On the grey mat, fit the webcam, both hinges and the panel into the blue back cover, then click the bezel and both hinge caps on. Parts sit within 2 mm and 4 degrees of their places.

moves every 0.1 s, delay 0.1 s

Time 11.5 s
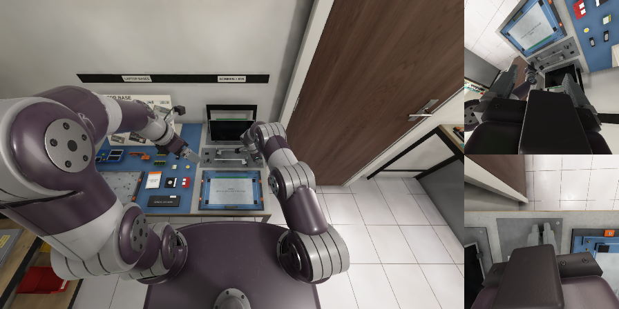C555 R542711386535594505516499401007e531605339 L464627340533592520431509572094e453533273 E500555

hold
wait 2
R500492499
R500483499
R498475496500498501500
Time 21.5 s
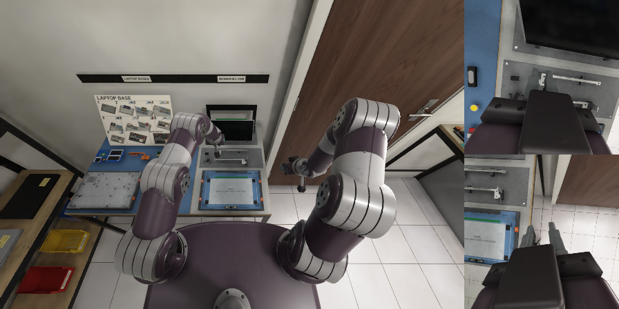C555 R565679356488585551597499525030e567562312 L479699406501590544600500499016e469594337 E500555

L496515497
L498513501
L499510502
L499506502
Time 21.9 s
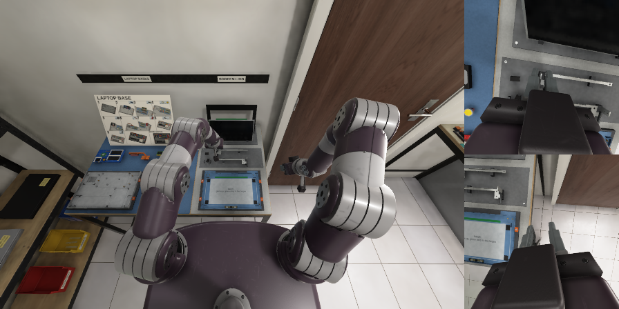C555 R565679356488585551597499525030e567562312 L477705405501590544600500499016e469600338 E500555

hold
hold
L500499499
L500499499500500500484
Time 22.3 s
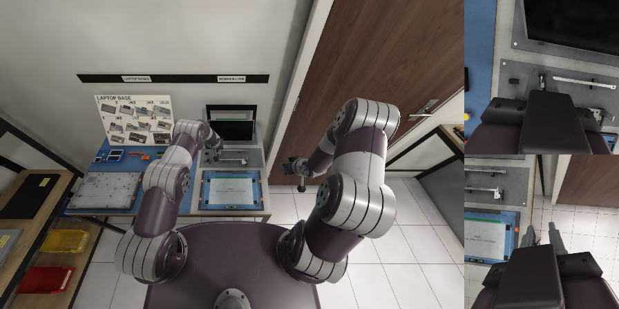C555 R565679356488585551597499525030e567562312 L477707406501590544600500499016e469601338 E500555

hold
hold
hold
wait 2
L499492499
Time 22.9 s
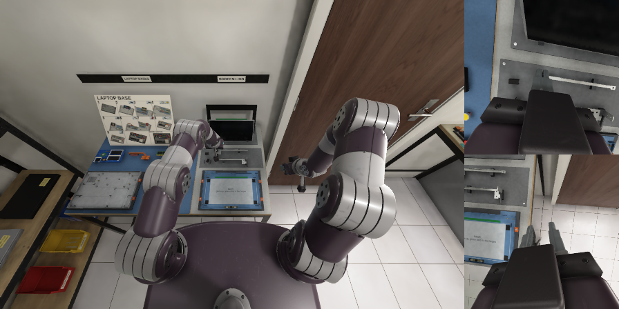C555 R565679356488585551597499525030e567562312 L477707406500590544600500499001e469601338 E500555

L500483498
L503475496500502499500
L507472494500505500500
L513479490500510500500
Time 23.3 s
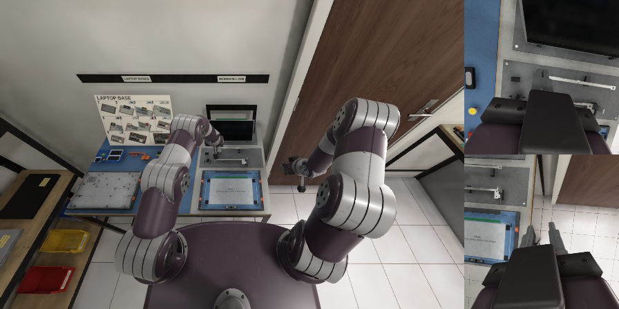C555 R565679356488585551597499525030e567562312 L479697405502590544600500496001e469592337 E500555

L519488487500514500500
L518495488500513500500
L514498489500511500500
L512498490500510500500
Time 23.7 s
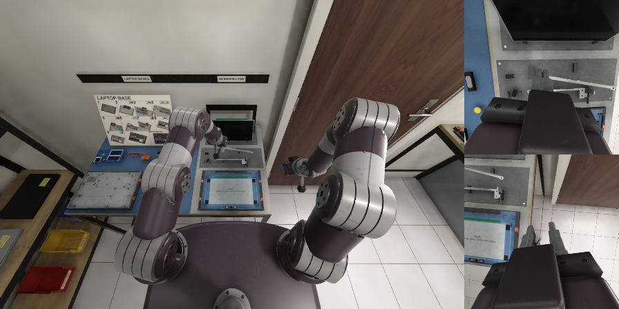C555 R565679356488585550597499525030e567562312 L486694401509590543598500478001e471587336 E500555

L514498490500511499500
L521498486499516499500
L529497481500522499500
L532497478500525499500
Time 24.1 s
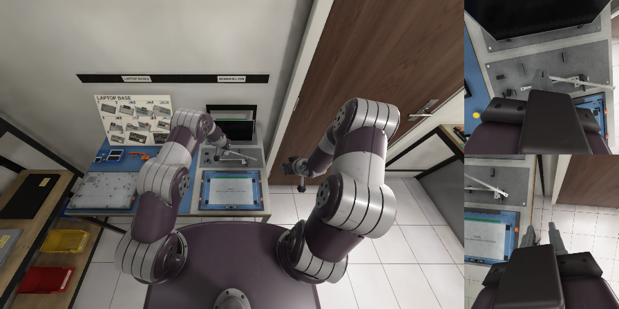C555 R565679356488585550597499525030e567562312 L495694395519590539590500456001e473587331 E500555

L533498477500526499500
L533499477500526499500
L533499477500526500500
L533500477500526500500
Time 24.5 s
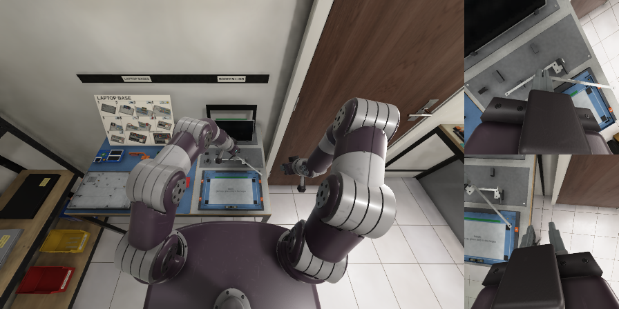C555 R565679356488585550597499525030e567562312 L509694386532590529567500426001e476589326 E500555

L532500477500526500500
L532500476499526500500
L531501476499526500500
L529501477500524500500e514506500
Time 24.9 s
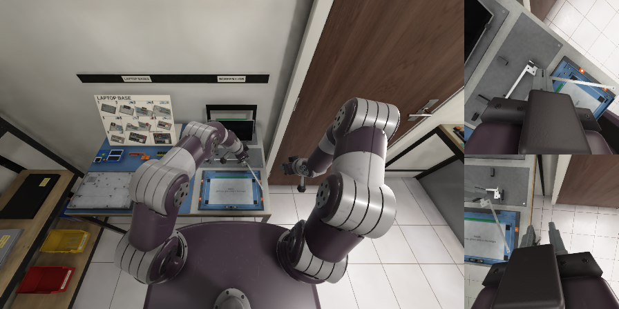C555 R565679356488585551597499525030e567562312 L523694376540590515535500406001e481591324 E500555

L528502478500523499500e514507500
L525505480500520499500e512510500
L520509484500517500500
L512513489500511500500
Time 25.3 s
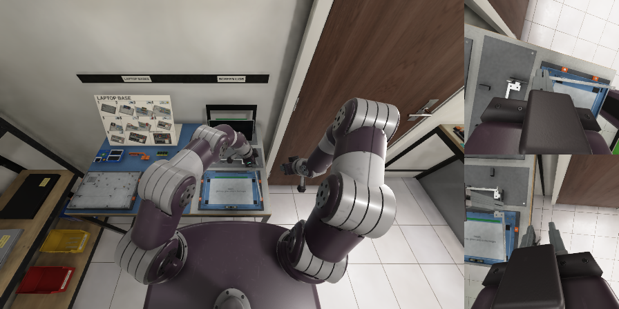C555 R565679356488585551597499525030e567562312 L534697368543590502505500400001e487595324 E500555

L506516494500506499500
L502514497
L499509499
hold
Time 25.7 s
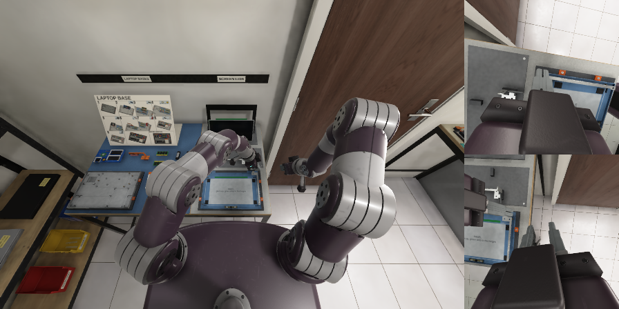C555 R565679356488585550597499525030e567562312 L536703367544590499499500400001e488601325 E500555

hold
hold
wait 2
L501502501
L502505502
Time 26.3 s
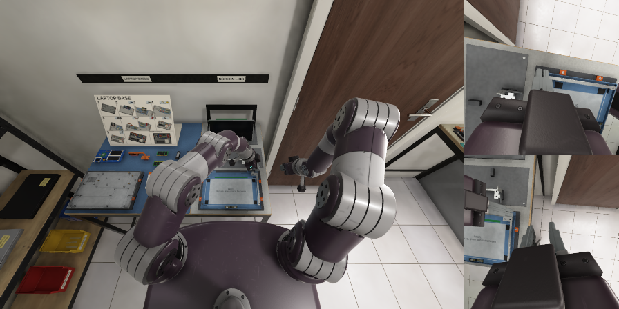C555 R565679356488585551597499525030e567562312 L536703367544590500500500400001e488602325 E500555

L501506500
L500505500501499500500
L499505499
L499504499
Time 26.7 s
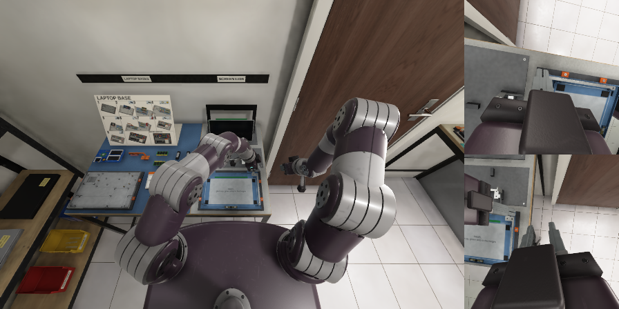C555 R565679356488585551597499525030e567562312 L537706368543590500500500400001e488604325 E500555

L499503499
L499501499500500500500
hold
hold
hold
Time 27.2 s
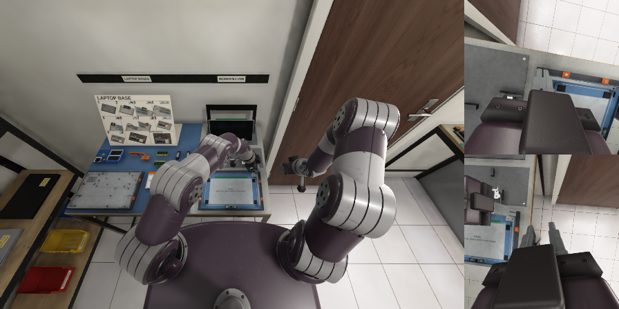C555 R565679356488585551597499525030e567562312 L537707368544590500500500400001e488605325 E500555

L499501499500500500514
L499500499
hold
hold
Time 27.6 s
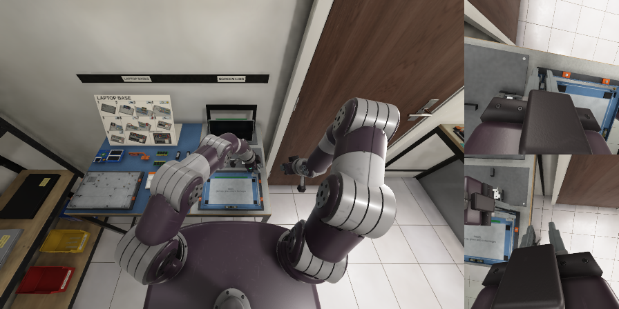C555 R565679356488585550597499525030e567562312 L537707367543590500500500400015e488605325 E500555

hold
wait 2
L496492500
L493484500
L493475499
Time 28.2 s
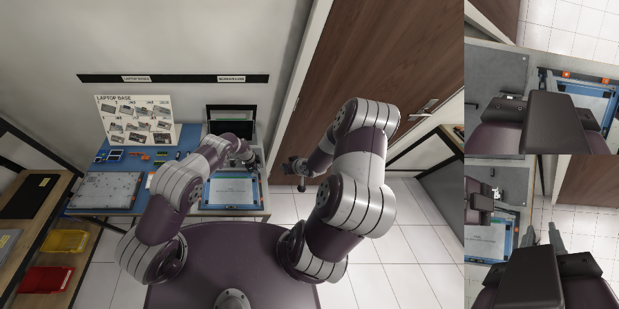C555 R565679356488585550597499525030e567562312 L536705368544590500500500400015e487602325 E500555

R498499499500500500486 L491471498500499501500
R493500504500501500500 L481471498501494504500
R485501511499502500500 L470475497501488507500
R475503519498504499500 L458480496502482510500
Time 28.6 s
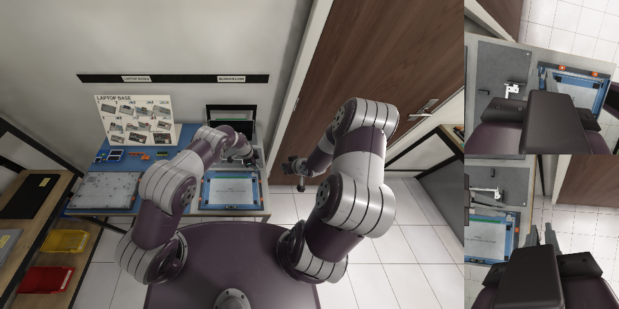C555 R563680357488586550597499524016e564563314 L530694367540592504506502400015e484588322 E500555

R467506525497506499500 L450485495502477512500
R461509529497506500500 L446487494503476512500
R459510532497507500500 L445489494504477511509
R459513532497507500500 L449491494504478509500
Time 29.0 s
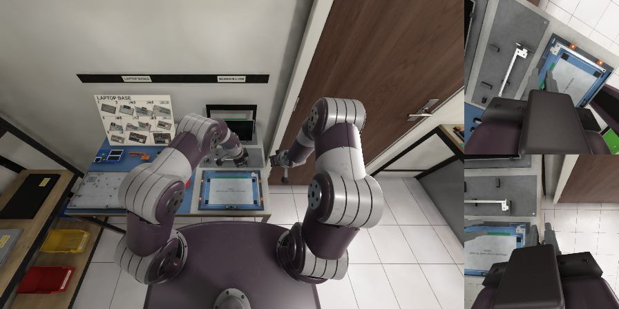C555 R550683369493588547599499516016e550568320 L509687365522596518537509407015e479574318 E500555

R459515531497507500500 L454492495504481507510
R461516530497506501500 L459493494504484505500
R463516528497506501500 L462494495504486503500
R470515522498505500500 L459493495505485501500
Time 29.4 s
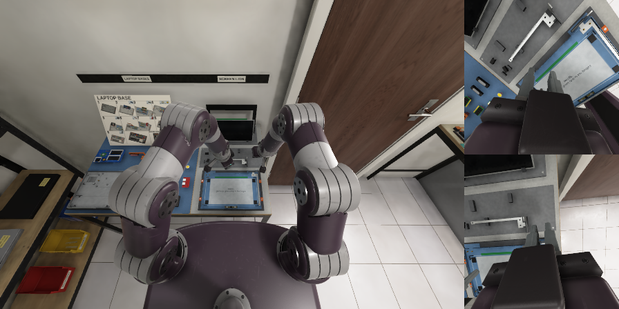C555 R534690383498590543600500506016e537577329 L491684363508596527558518421029e473568314 E500555

R477512516498503500500 L455493494505484500500
R485507511499502500500 L457493493505485499500
R491504506 L462494494505486498500
R497501503 L464496495505488497500
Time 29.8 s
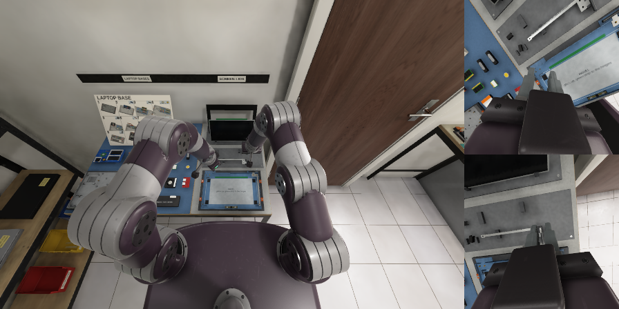C555 R525695389500592540600500501016e532581334 L473682361502594535574522437029e463569303 E500555

L463496495504488495500
L458496494505486492500
L453496494505485490500
L453497494505486488500
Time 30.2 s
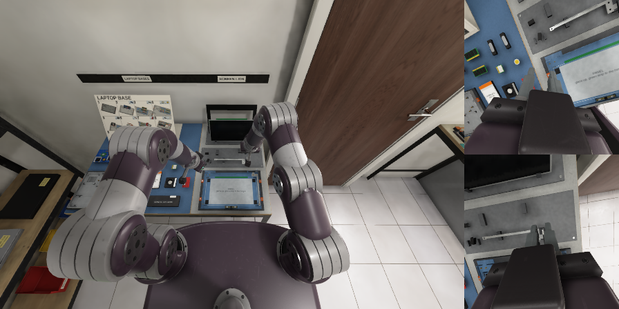C555 R525696390500592540600500501016e531582334 L456680359504590542587518454029e452567301 E500555

L456498494505487487500
L466498495504489489500
L475498495503492492500
L484498497502495495500
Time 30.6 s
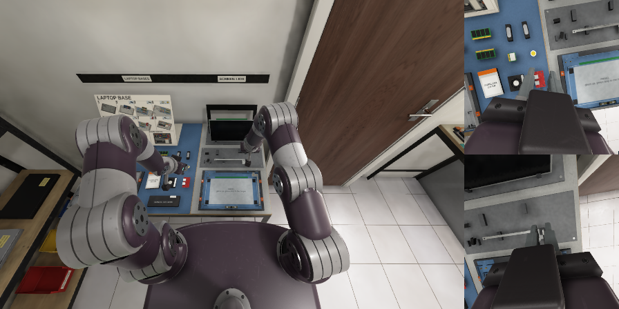C555 R525695390500592540600500501016e532582334 L440680356512586549596504471029e440565304 E500555

L491499497501497497500
hold
hold
hold
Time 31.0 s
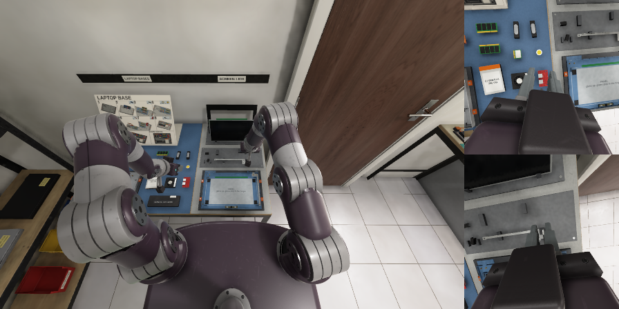C555 R525695390500592540600500501016e532582334 L436680356513585551597500474029e437565304 E500555

hold
hold
L500499499
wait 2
R502500498
hold
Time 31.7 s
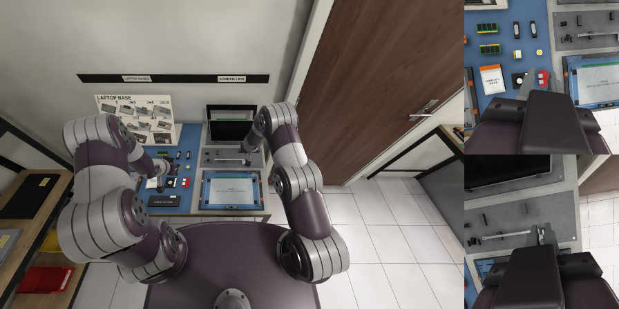C555 R525696390500592540600499501016e532582334 L436680356513585551597500474029e437565304 E500555

hold
hold
R500505496500501501500
R500512493
